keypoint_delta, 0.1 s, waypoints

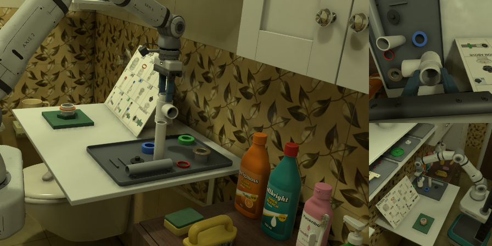R -30 344 1304, 0 100 -1, -50 0 87, 40. Base. Camera 525, 3 31 95, 100 -9 0

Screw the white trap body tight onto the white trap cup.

R368486560499501513501500489 B499500500
